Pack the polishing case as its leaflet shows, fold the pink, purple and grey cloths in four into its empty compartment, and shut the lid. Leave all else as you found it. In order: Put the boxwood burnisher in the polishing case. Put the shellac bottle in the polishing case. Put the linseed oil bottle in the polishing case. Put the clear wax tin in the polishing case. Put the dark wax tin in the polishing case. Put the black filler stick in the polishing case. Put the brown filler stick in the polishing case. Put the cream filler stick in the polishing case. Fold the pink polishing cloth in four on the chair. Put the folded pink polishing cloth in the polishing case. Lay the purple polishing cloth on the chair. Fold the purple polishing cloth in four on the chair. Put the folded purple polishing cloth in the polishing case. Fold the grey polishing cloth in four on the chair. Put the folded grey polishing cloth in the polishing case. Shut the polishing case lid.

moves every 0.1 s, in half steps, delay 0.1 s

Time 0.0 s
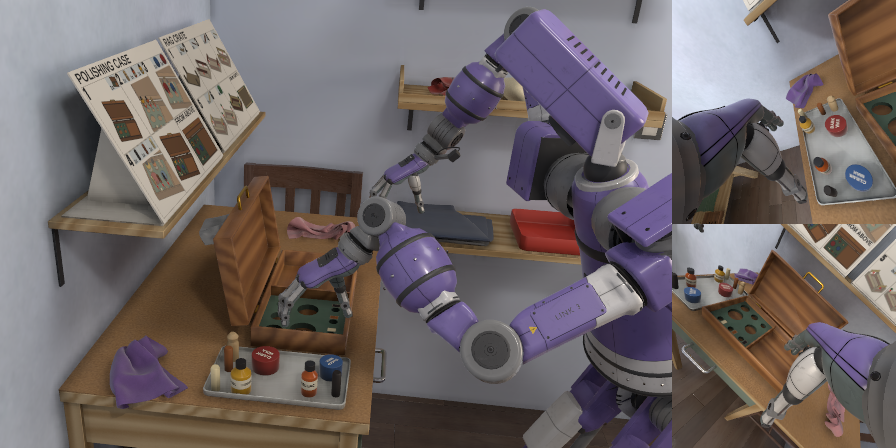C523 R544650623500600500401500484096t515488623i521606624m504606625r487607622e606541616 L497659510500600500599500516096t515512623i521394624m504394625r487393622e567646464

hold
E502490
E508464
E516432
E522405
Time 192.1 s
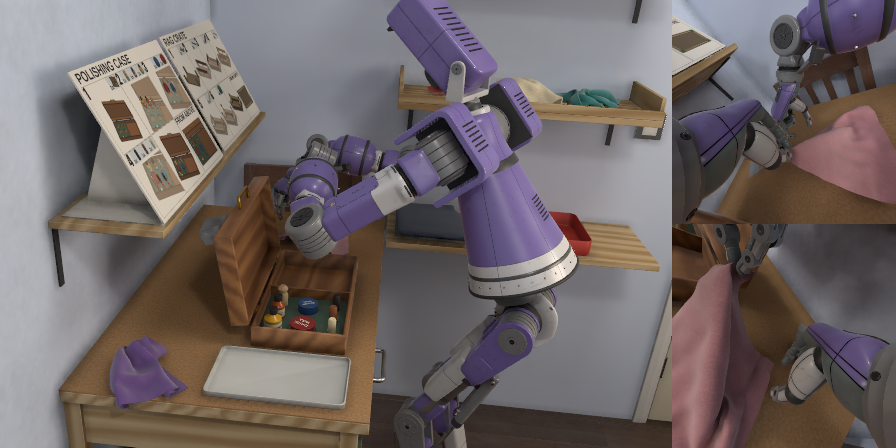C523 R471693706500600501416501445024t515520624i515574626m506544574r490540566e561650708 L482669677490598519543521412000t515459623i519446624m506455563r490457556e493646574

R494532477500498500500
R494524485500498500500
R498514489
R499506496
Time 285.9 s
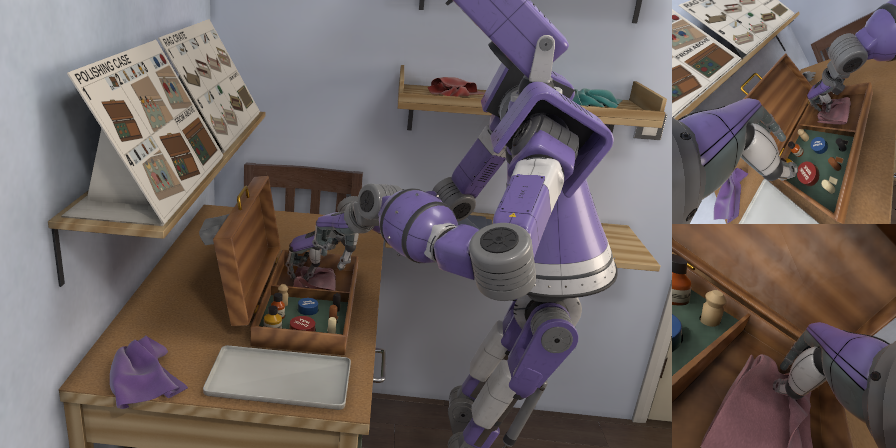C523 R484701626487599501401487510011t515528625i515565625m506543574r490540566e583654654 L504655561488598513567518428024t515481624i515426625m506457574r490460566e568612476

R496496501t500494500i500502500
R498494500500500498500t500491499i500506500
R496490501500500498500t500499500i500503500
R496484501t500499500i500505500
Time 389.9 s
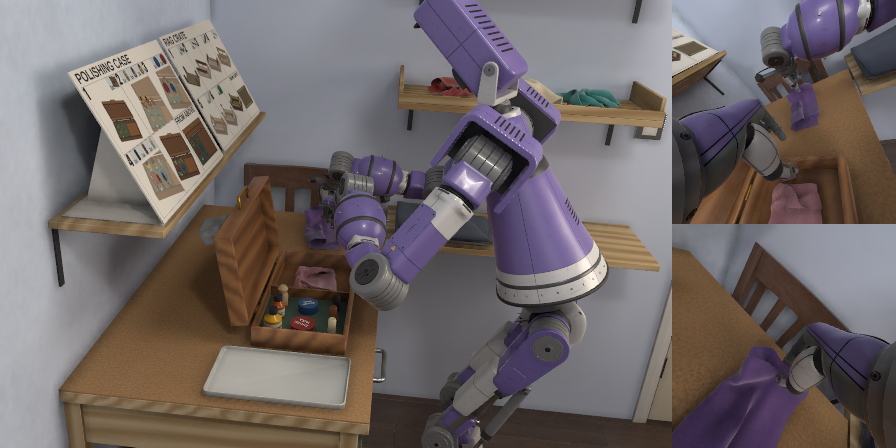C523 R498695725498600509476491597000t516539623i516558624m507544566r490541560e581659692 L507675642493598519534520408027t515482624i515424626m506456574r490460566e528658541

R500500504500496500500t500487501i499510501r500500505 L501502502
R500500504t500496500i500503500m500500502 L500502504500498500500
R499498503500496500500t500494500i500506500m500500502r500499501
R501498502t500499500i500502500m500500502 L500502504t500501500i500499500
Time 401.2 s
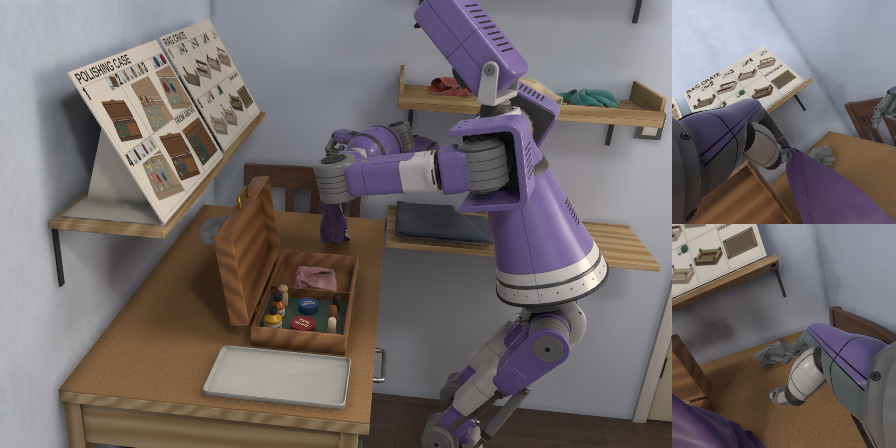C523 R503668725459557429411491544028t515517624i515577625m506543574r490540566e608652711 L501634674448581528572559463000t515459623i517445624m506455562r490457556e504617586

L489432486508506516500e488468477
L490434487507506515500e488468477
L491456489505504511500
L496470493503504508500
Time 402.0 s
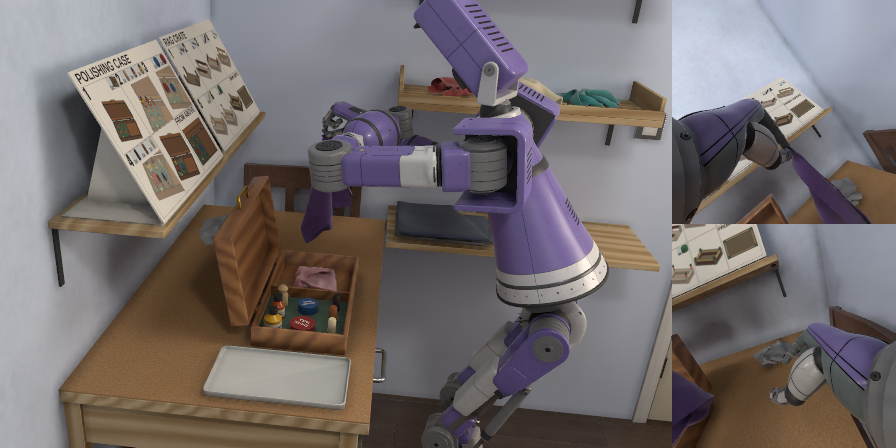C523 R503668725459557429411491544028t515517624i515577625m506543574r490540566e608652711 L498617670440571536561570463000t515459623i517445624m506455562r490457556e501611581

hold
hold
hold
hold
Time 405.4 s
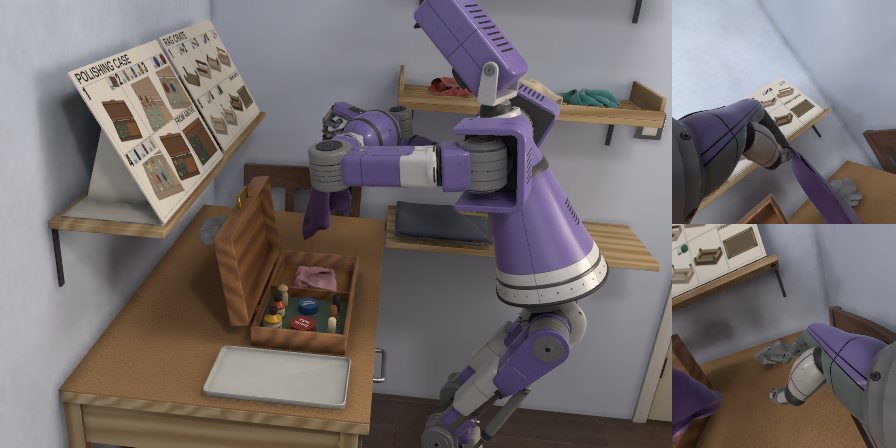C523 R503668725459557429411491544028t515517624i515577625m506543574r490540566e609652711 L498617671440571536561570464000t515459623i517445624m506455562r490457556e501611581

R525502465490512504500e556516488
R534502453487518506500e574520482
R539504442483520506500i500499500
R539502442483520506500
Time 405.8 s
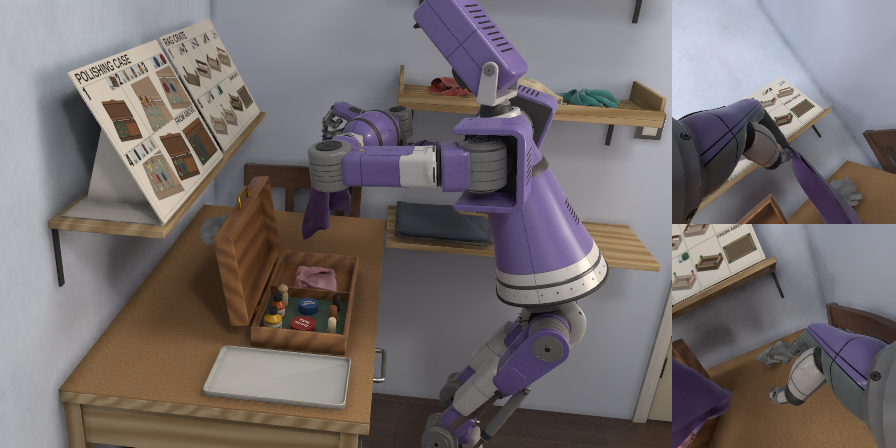C523 R509668716450550430416492554027t515518624i515576626m506543574r490540566e623656706 L498617671440571536561570463000t515459623i517445624m506455562r490457556e501611581

R540502440483520506500t500505500i500495500m500500499r500500499
R540504440481520507500t500502500i500498500m500501500r500501500
R539504438481520507500t500505499i500494499m500500499r500500499
R538504436483522506500t500499500i500501500m500500501r500500501
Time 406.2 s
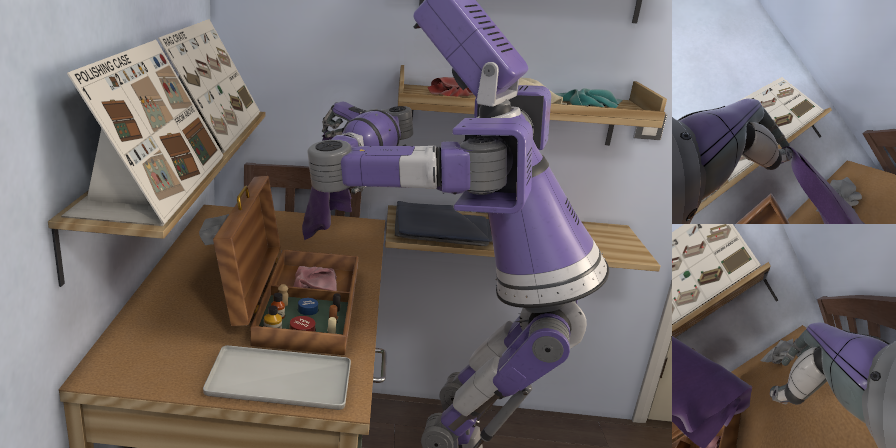C523 R517668703437538433426496567023t515520624i515573626m506544574r490541566e639660696 L498617671440571536561570463000t515459623i517445624m506455562r490457556e501611581

R534504437485522507500t500499500i500501500
R528504435489522509500i500501500
R521504435494524509500
R519504432494526509500t500501500i500499500
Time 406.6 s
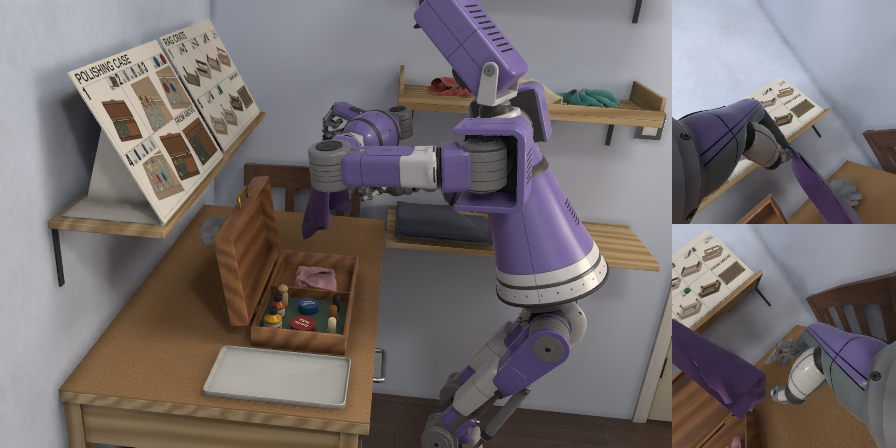C523 R523669689423528442439499579023t515520624i515573625m506543575r490540566e646669672 L498617671440571536561570463000t515459623i517445624m506455562r490457556e501611581

R517504433494526509500t500505500i500496500m500500499r500500499e512518356
R516504438495524508500t500501500i500499500m500500499e513502377
R509502461496514505500t500506499i500494499e515494446
Rt500498500i500501500m500500501e518492522
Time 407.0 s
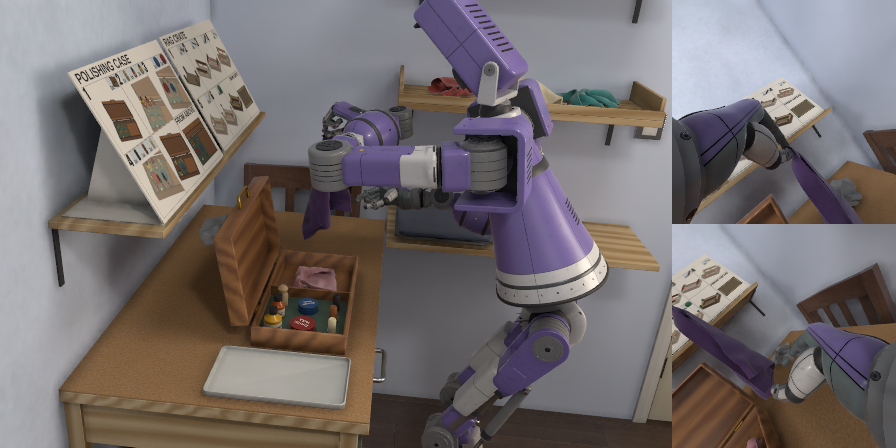C523 R526669676412521456455500589019t515523624i515571625m506543574r490540566e648671648 L498617670440571536561570464000t515459623i517445624m506455562r490457556e501611581

Re518490555
Re516490556
Re513488551
Re511488547
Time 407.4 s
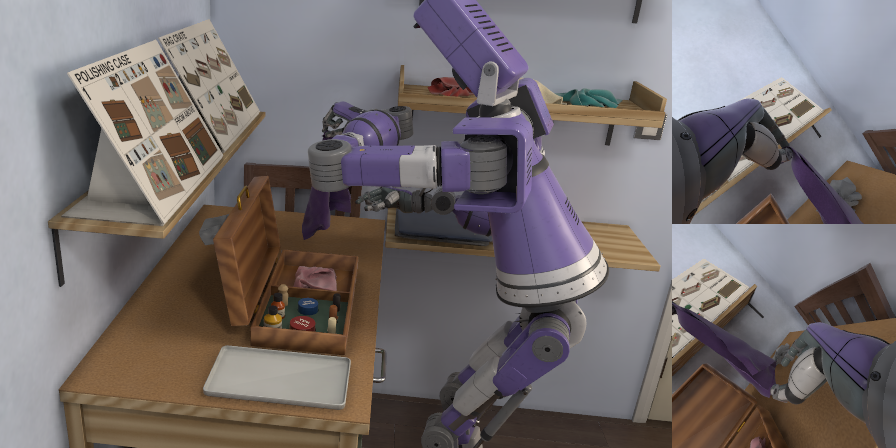C523 R526669676412520457456500590021t515521624i515572625m506543575r490540566e652669659 L498617671440571536561570463000t515459623i517445624m506455562r490457556e501611581

Re508488547
R500502500e505488546
Re504488545
R499500491498504501500t500501500e501496513
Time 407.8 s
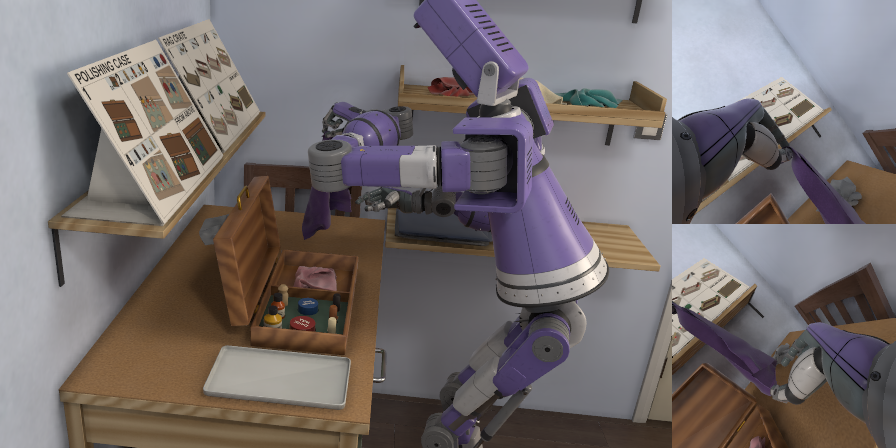C523 R526669675412520456455500589021t515521624i515572625m506543575r490540566e653666669 L498617671440571536561570464000t515459623i517445624m506455562r490457556e501611581

R499502472498512504500e499514442
R495502465498514504500e492522411
R484502475499508503500e482520441
R474502488e473516484
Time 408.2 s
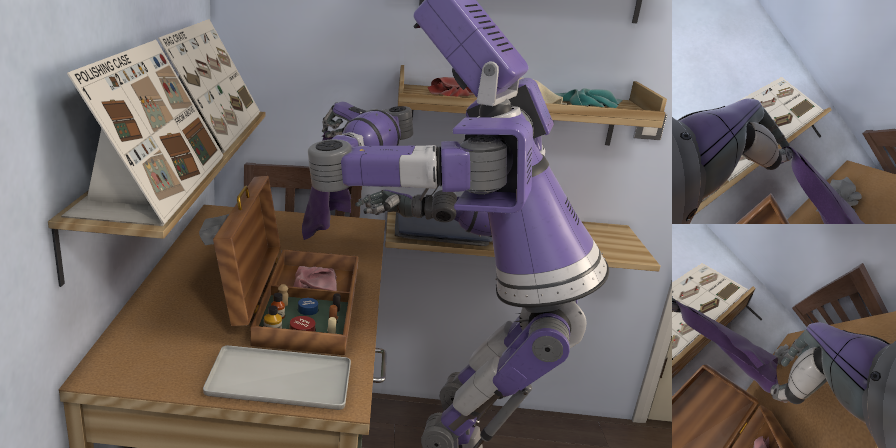C523 R525669670409518463462500593020t515522624i515572625m506543575r490540566e651670656 L498617670440571536561570464000t515459623i517445624m506455562r490457556e501611581

R470504497e471514502
R468504498e467514504
R469504496e469514503
R473502498e473512503
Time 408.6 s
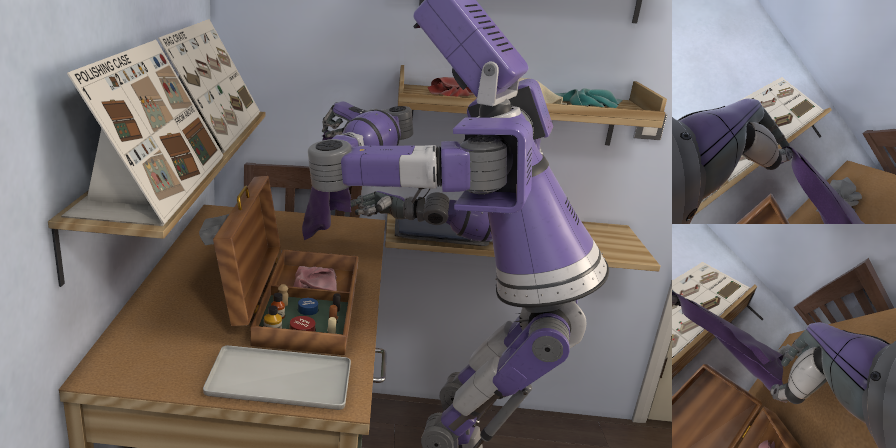C523 R518670669409518463462500593020t515522624i515572625m506543575r490540566e644673657 L498617671440571536561570464000t515459623i517445624m506455562r490457556e501611581

R481502500e480508503
R490500499e489504502
R497500499e496502500
Re498500501
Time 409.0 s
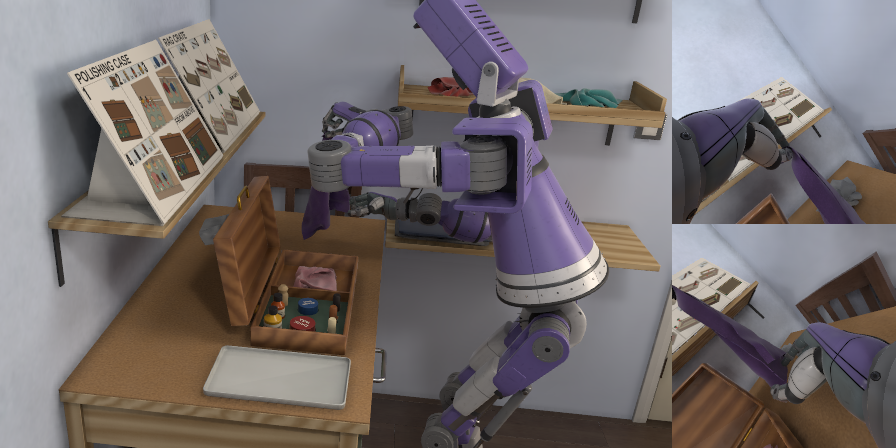C523 R515670669409518463462499593020t515522624i515572625m506543575r490540566e641674657 L498617671440571536561570464000t515459623i517445624m506455562r490457556e501611581

hold
hold
hold
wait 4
R500500500500504500500
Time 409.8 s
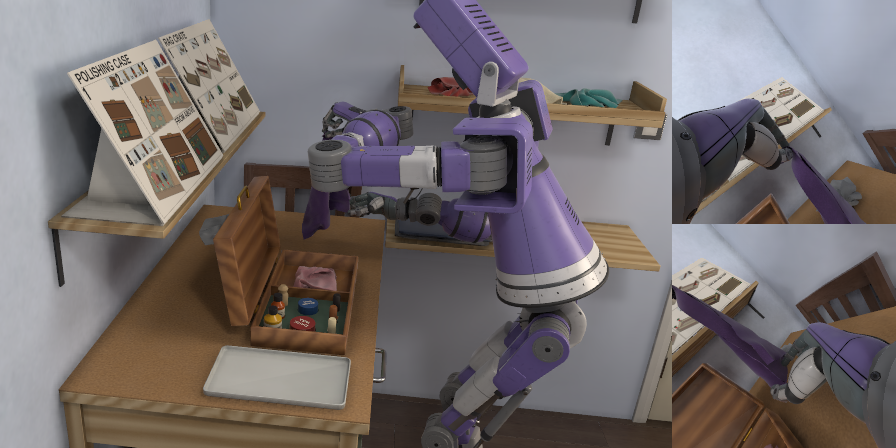C523 R515670669409518463462499593020t515522624i515572625m506543575r490540566e641674657 L498617671440571536561570464000t515459623i517445624m506455562r490457556e501611581

R500500500500506500500t500503500i500497500m500500499
R501498502500508500500t501509499i501491499m500500497r500500498
R501498502500512500500t500503500i500496500m500501500r500500501
R501500502498516501500t500502500i500497500m500500501r500500501
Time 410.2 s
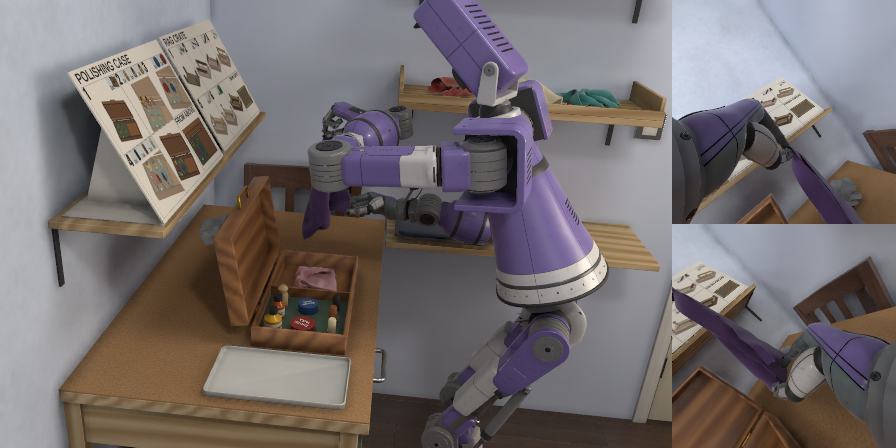C523 R515670670407518469468500595012t516528624i516566625m506544573r490540565e640674650 L498617671440571536561570464000t515459623i517445624m506455562r490457556e501611581

R501500502500516500500t499498501i499502501
R501500502t500504500i500495499m500499500e498500489
Rt499499500i499501500m500500501e505500539
Rm500501500e507500560
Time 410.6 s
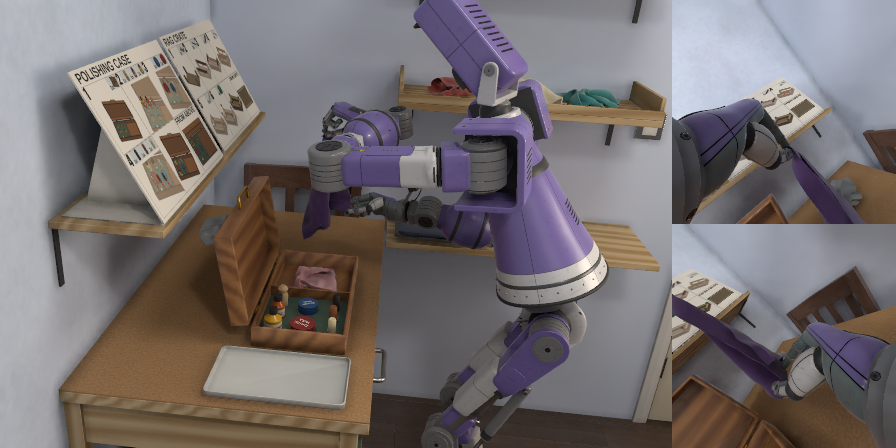C523 R515670670405518475475500597010t515529624i515565625m506543574r490540566e640674647 L498617670440571536561570464000t515459623i517445624m506455562r490457556e501611581

Rm500501500e504500566
Ri500501500e501496573
R500498500500502500500t500502500i500498500e496494569
R501500502500508500500t501505499i501495499e495498529
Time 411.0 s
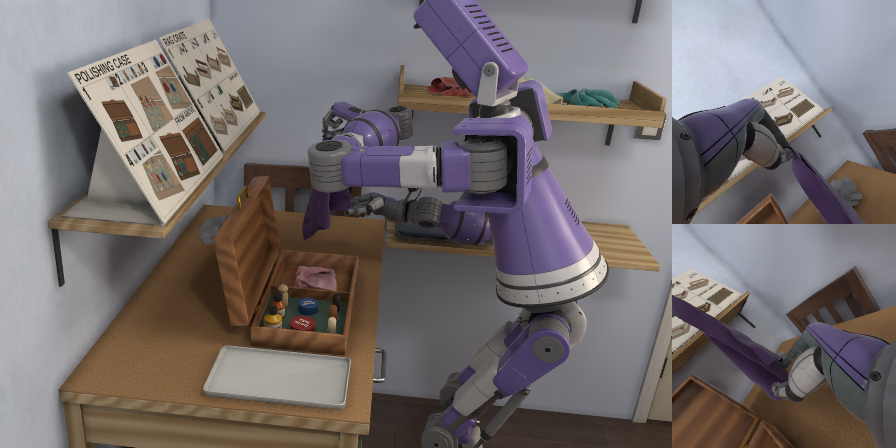C523 R515670670404518476476499597014t515526624i515567625m506544574r490540566e640674661 L498617670439571536561571464000t515459623i517445624m506455562r490457556e501611581

R501500502500512500500t500501500i500498500
R500498500500510500500t500501500i500499500
R500500500t501506499i501493498m500500498r500500498
Rt500502500i500498500m500499500r499500500
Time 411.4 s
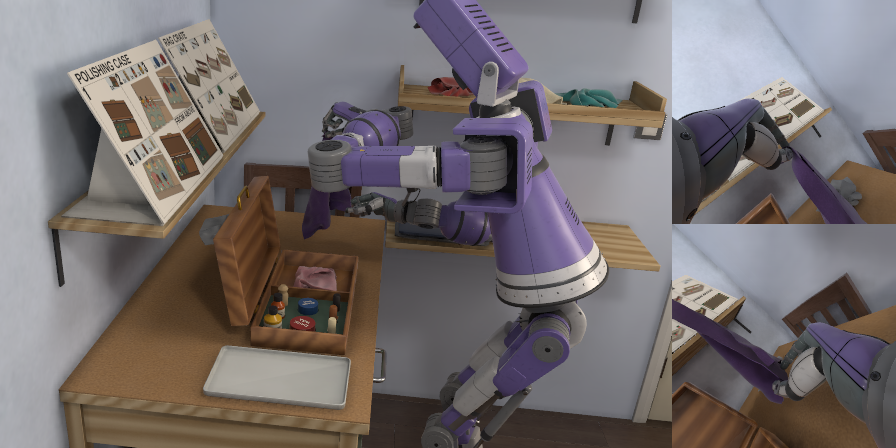C523 R515670671403518483482500598008t515530624i516563625m506544574r490540566e639674658 L498617670440571536561570464000t515459623i517445624m506455562r490457556e501611581

Rt500504499i500495499m500499500r500500499
Rt499498501i499503501m500500501r500500501
Ri500501500
Rt501506499i501494499m500500499r500500499
Rt501515495i502485495m500500497r500500497
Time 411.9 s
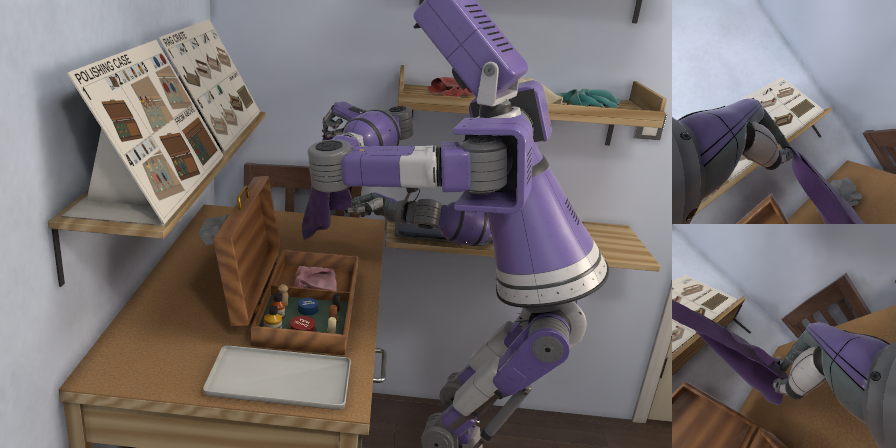C523 R515670671403517482482500598007t515531624i516562625m507544574r490540566e639674658 L498617670440571536561570464000t515459623i517445624m506455562r490457556e501611581

Rt502518494i503483494
Rm500500497r500500497
Rm500500497r500500497
Rt501511496i501489496m500500497
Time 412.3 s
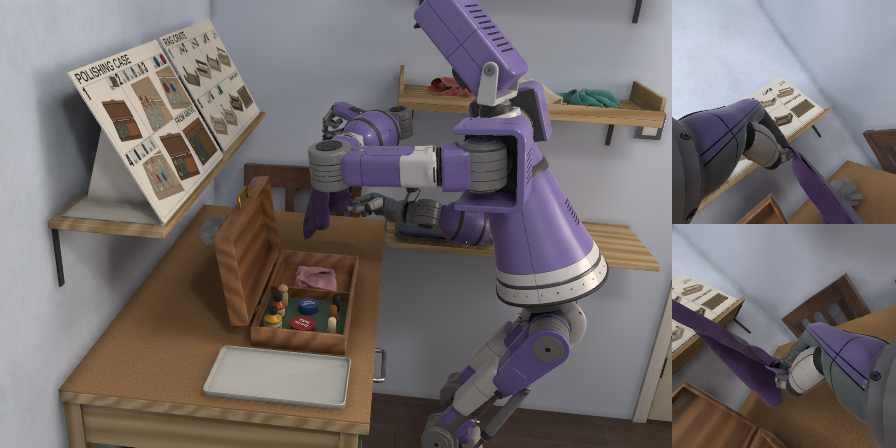C523 R515670671403517482482500598000t516540622i517553623m507544570r490540562e639674658 L498617670440571536561570464000t515459623i517445624m506455562r490457556e501611581

Rt501512496m500500497r500501497
Ri502488496m500500497
Rt501513495i502487495m500500497r500501497
Rt501514495m500500497
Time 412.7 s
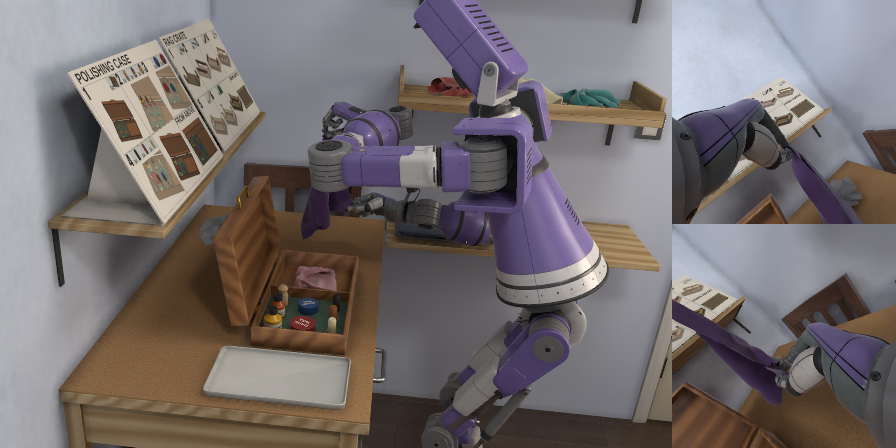C523 R515670671403517482482500598000t516539622i517553623m507544566r490541558e639674658 L498617670440571536561570464000t515459623i517445624m506455562r490457556e501611581

Rr500501498
Ri503487494m500501498
Rt502515494i503486494r500501499
hold
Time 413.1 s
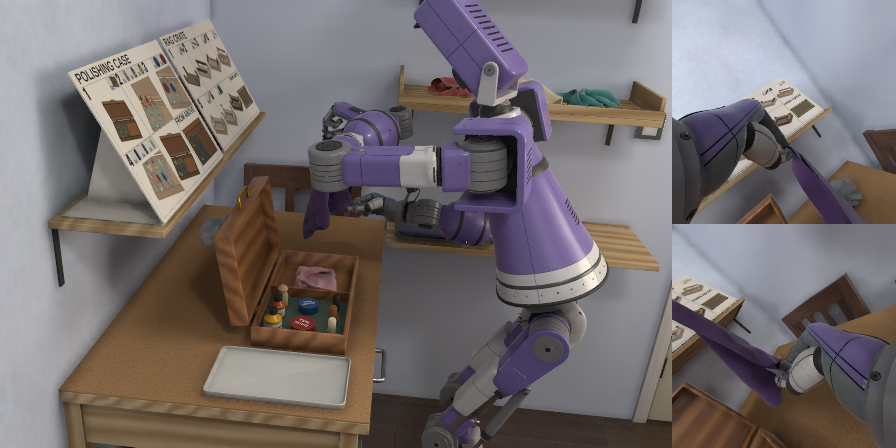C523 R515670671403517482482500598000t516539623i518553624m507544563r490542556e639674658 L498617670440571536561570464000t515459623i517445624m506455562r490457556e501611581

hold
hold
hold
Rt500515495
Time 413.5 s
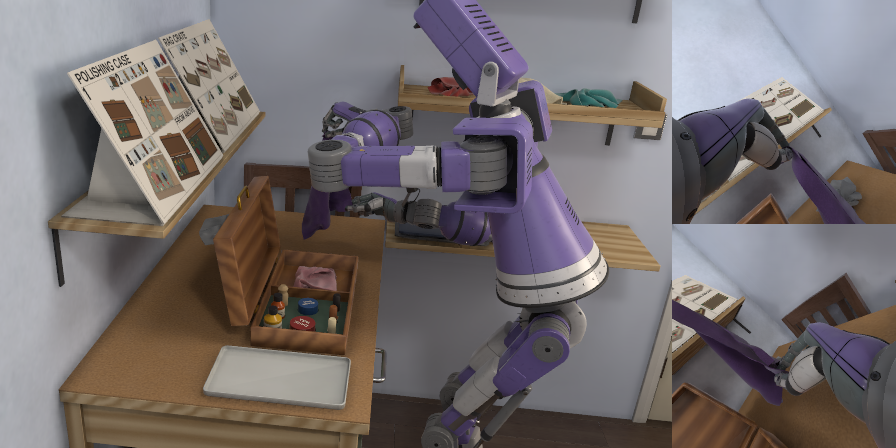C523 R515670671403517482482500598000t517540622i520553624m507545563r490543556e639674658 L498617670440571536561570464000t515459623i517445624m506455562r490457556e501611581

hold
hold
Rt500515494i500485493
Ri500484493
hold
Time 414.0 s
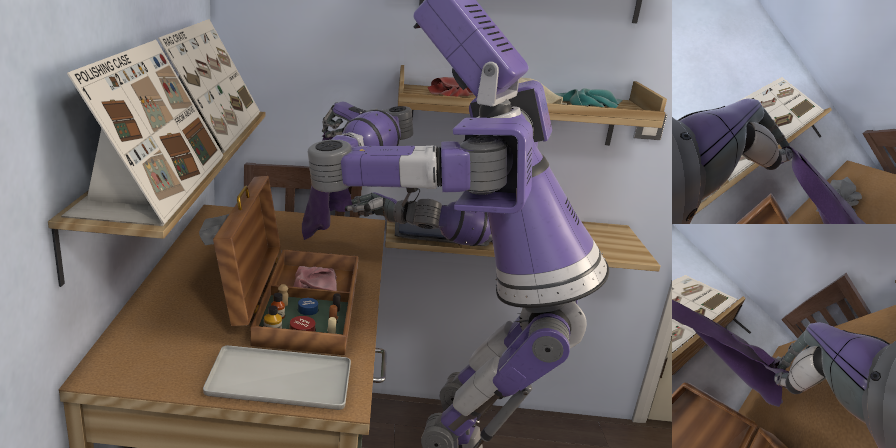C523 R515670671403517482482500598000t516540623i519554624m507545563r490543556e639674658 L498617670440571536561570464000t515459623i517445624m506455562r490457556e501611581

hold
hold
hold
Rt502515494
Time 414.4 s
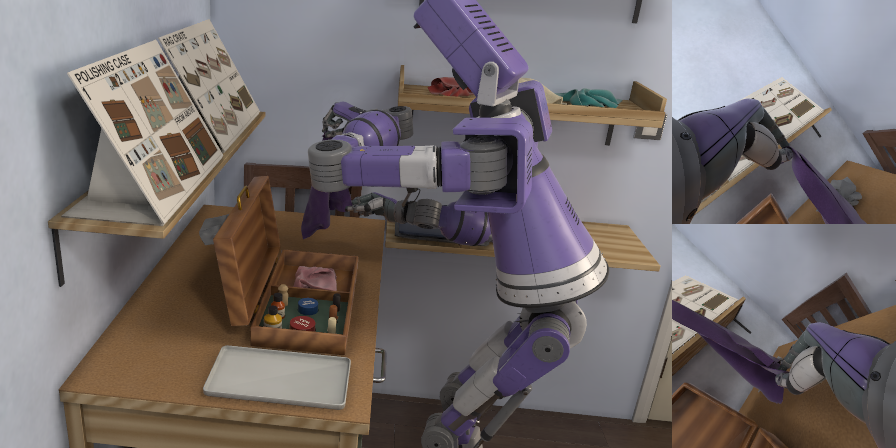C523 R515670671403517483482499598000t515541623i517554625m507545563r490543556e639674658 L498617671440571536561570464000t515459623i517445624m506455562r490457556e501611581

hold
R498502501502500496500i502482492
R499498506506500494500 L500502500500502500500
R496498509511498488500 L499504498500504500500
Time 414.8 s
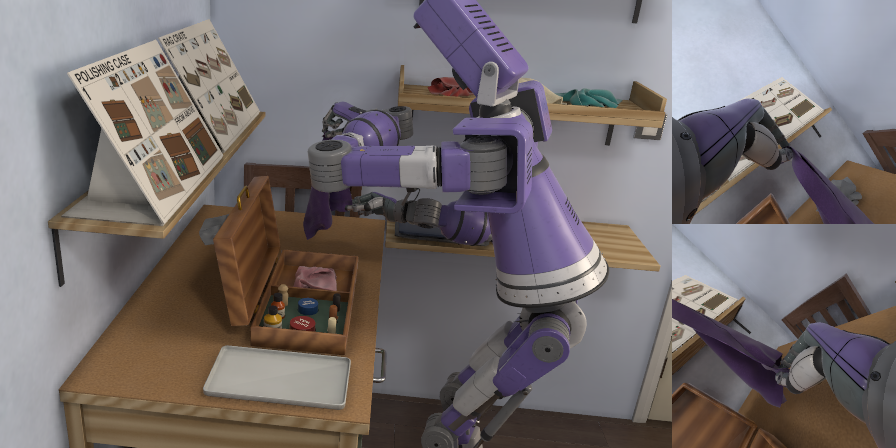C523 R515670671403519483482499598000t516541623i516554625m507545563r490543556e639674660 L498617671440571536561570463000t515459623i517445624m506455562r490457556e501611581

R495496515517496485500 L499506498500506500500
R494492518518496484500 L501506497499508498500
R494492518522496482500 L501506497499506498500
R493492519522496482500 L501504497500506500500
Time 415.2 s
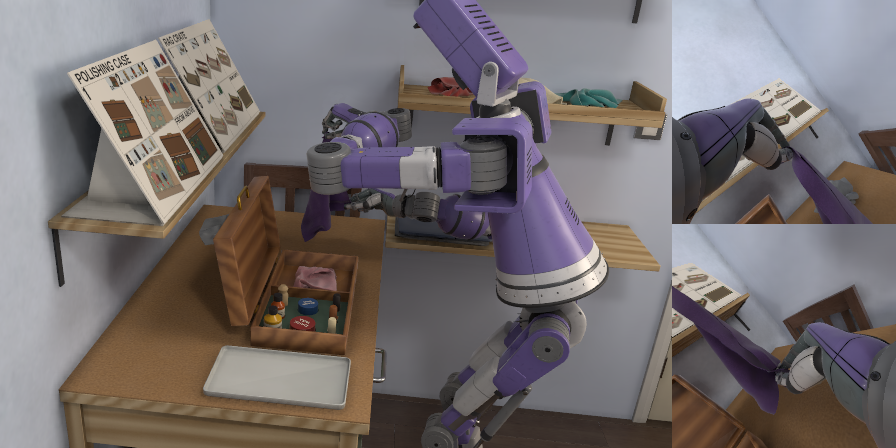C523 R514669675407532484479489597000t516542622i516554625m507545563r490543556e636674670 L498618670442571539559570460000t515459623i517445624m506455562r490457556e500612578

R493494519519496481500e479490553 L499506498500508500500
R494494518519496481500 L499506498499508498500
R494492518521496480500 L501506497499506498500
R494494518521494480500 L501506497499506498500
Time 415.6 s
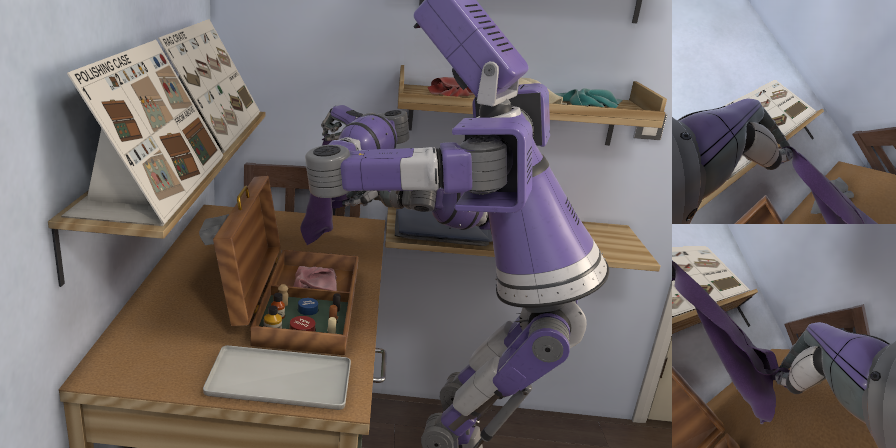C523 R513668679413547487474478594000t516542622i516554625m507545563r490543556e632672680 L498619670444572541558569457000t515459623i517445624m506455562r490457556e500612575

R493492519522494482500 L501506497499508498500
R492492517522496482500 L501506497500508500500
R493494516519496481500 L501506497500506500500
R493494516519496481500 L499506498499506498500
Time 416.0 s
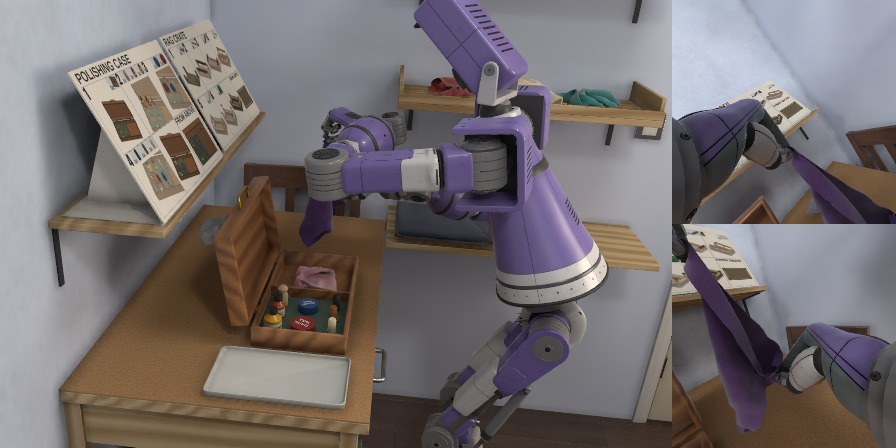C523 R512667683421561493467468589000t516542622i516554625m507545563r490543556e626669687 L498621669447572544556569454000t515459623i517445624m506455562r490457556e500613571

R494494518522496482500e473486533 L499506498499508498500
R493494516522496482500e473484533 L500506496500508500500
R493494516521496480500 L501506497500506500500
R493494516519496481500 L501504497499506498500
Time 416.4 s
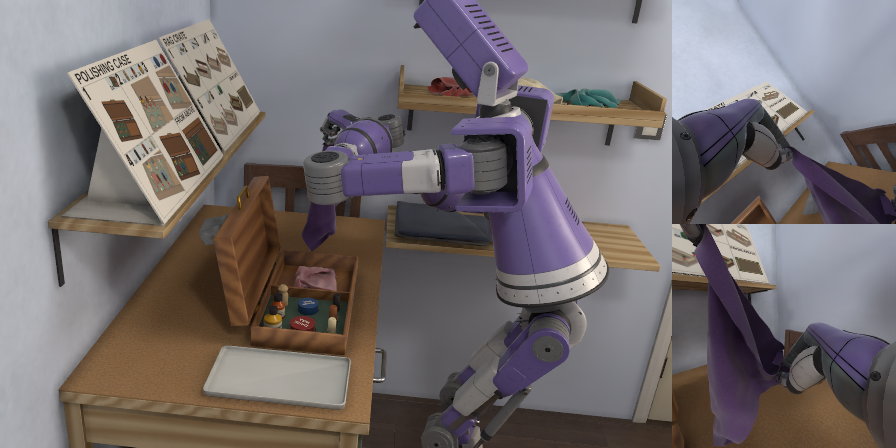C523 R511666687431572501459460582000t516542622i517554625m507545563r490543556e621666694 L499622669449573546553569450000t515459623i517445624m506455562r490457556e499613568

R493494519519496481500 L499506498499506498500
R492494517522496482500 L499506498500508500500
R492494517522496482500 L501506497500508500500e499496484
R493496516519496481500 L501506497499506498500
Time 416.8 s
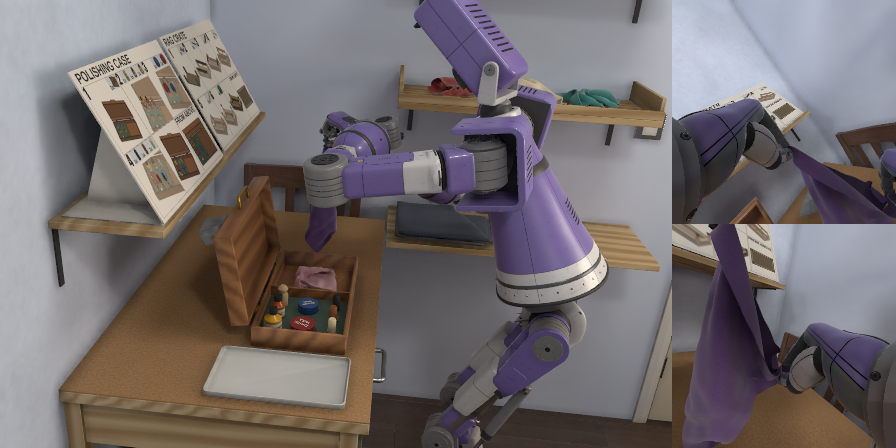C523 R510666691442581511450454574000t515542622i517554625m507545563r490543556e615664698 L499623669452573548551568447000t515459623i517445624m506455562r490457556e499613565

R493496516521496480500 L501506497499506498500
R493496516521496480500 L501506497499508498500
R493494516520496483500 L501504497500508500500
R493496516520496483500 L499504498500506500500
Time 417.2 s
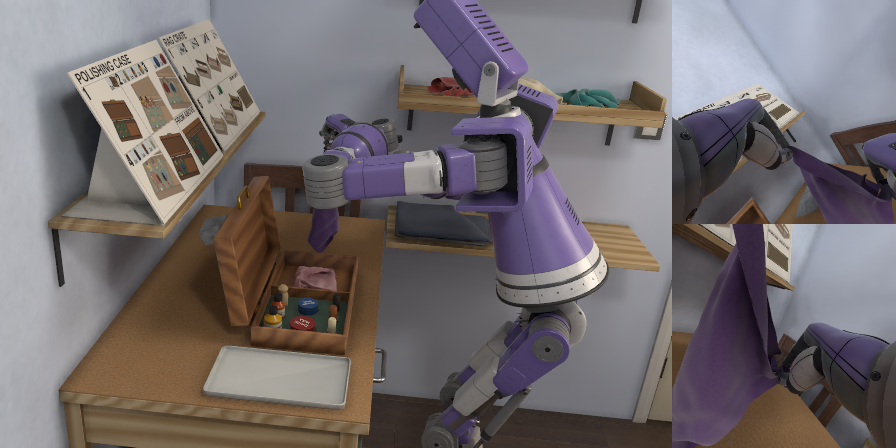C523 R509665695454586522441452565000t515542622i517554625m507545563r490543556e609661701 L499625668456574550549567444000t515459623i517445624m506455562r490457556e499613561

R494496513517496482500e477484517 L499506498499506498500
R495496510513496487500
R497498507507498493500 L500502500500502500500
R498500504504500495500 L502502499500502500500
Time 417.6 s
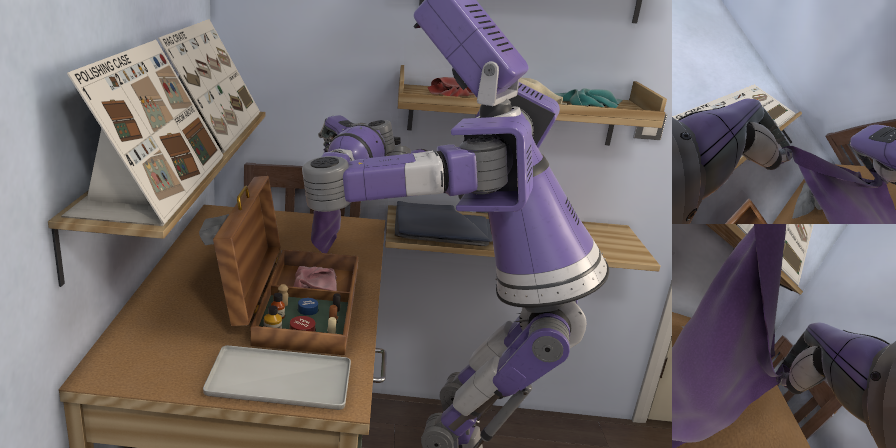C523 R508664698463587531434451558000t515542622i517554625m507545563r490543556e606658704 L499625668458575551547567442000t515459623i517445624m506455562r490457556e499613560

R498500501502500499500
hold
hold
hold
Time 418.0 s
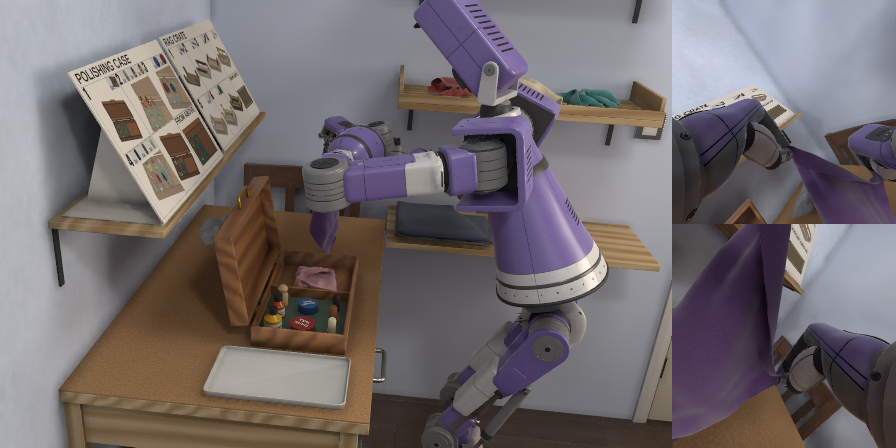C523 R508664698463587532434451557000t515542622i517554625m507545563r490543556e605658704 L499626668458575552547567442000t515459623i517445624m506455562r490457556e499613559

hold
hold
hold
hold
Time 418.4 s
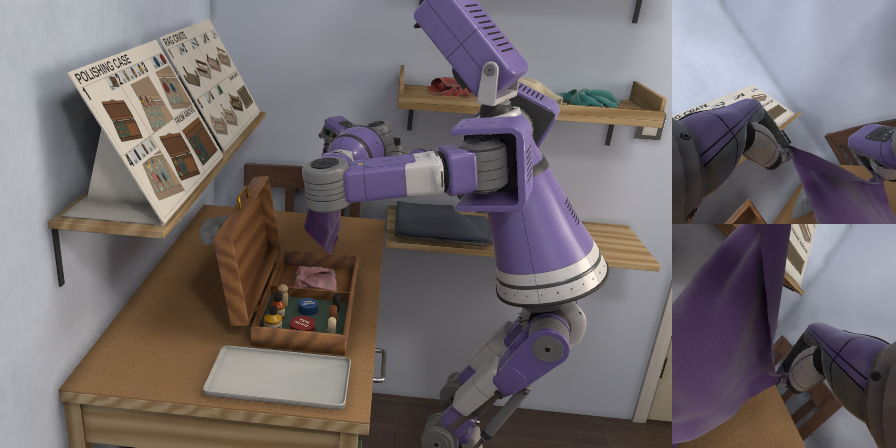C523 R508664698463587532434451557000t515542622i517554625m507545563r490543556e605658704 L499626668458575552547567442000t515459623i517445624m506455562r490457556e499613559

hold
hold
hold
hold
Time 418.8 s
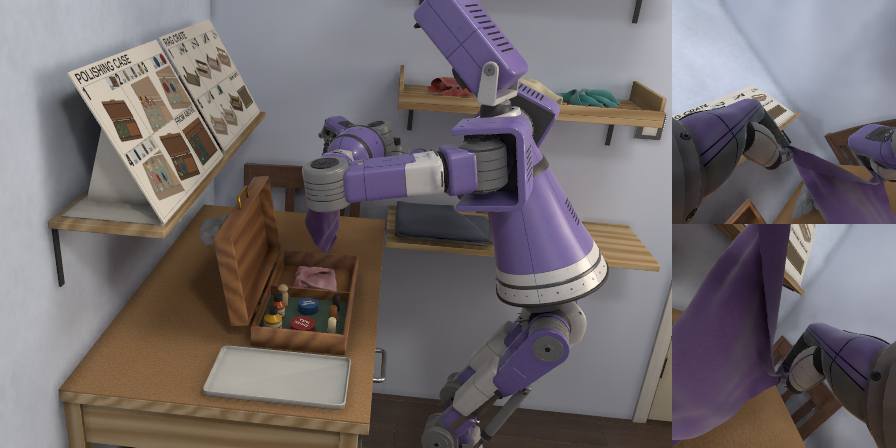C523 R508664698463587532434451557000t515542622i517554625m507545563r490543556e605658704 L499626668458575552547567442000t515459623i517445624m506455562r490457556e499613559

hold
hold
hold
hold
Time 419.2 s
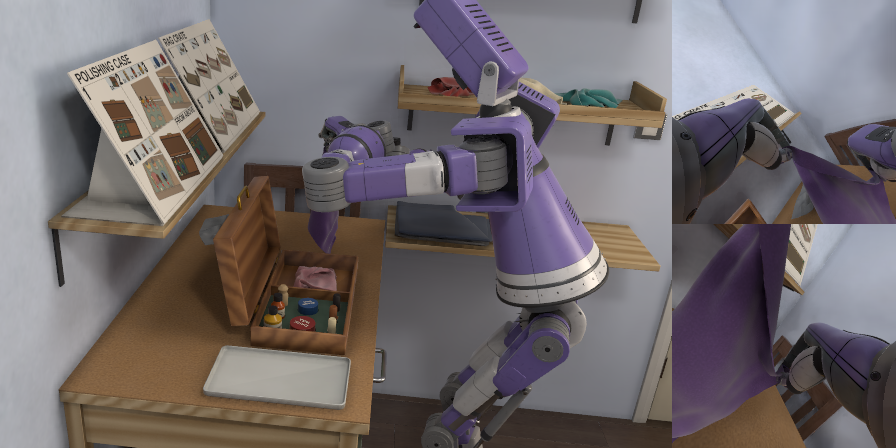C523 R508664698463587532434451557000t515542622i517554625m507545563r490543556e605658704 L499626668458575552547567442000t515459623i517445624m506455562r490457556e499613559

hold
hold
hold
hold
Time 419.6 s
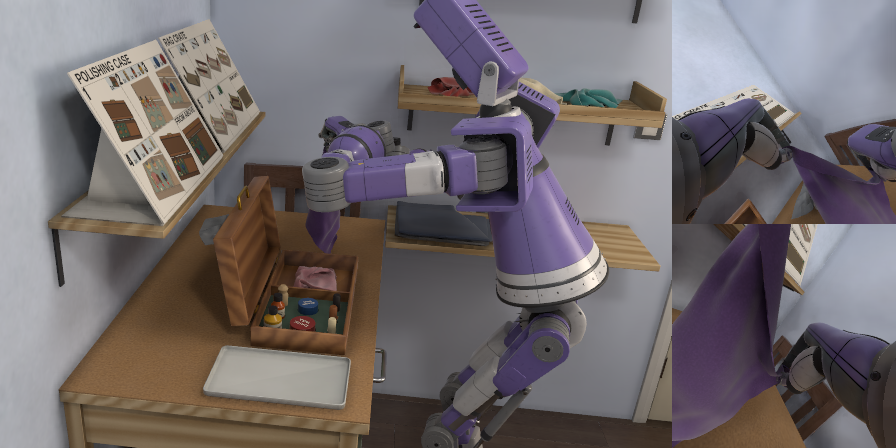C523 R508664698463587532434451557000t515542622i517554625m507545563r490543556e605658704 L499626668458575552547567442000t515459623i517445624m506455562r490457556e499613559

hold
hold
hold
hold
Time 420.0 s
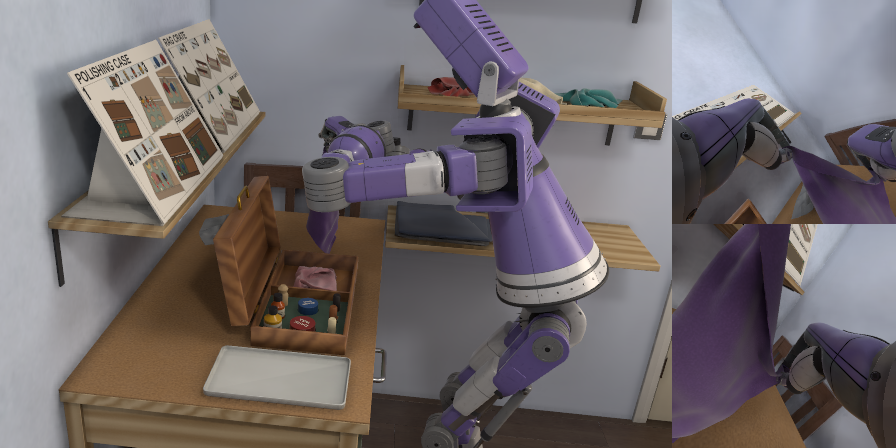C523 R508664698463587532434451557000t515542622i517554625m507545563r490543556e605658704 L499626668458575552547567442000t515459623i517445624m506455562r490457556e499613559

hold
hold
hold
hold
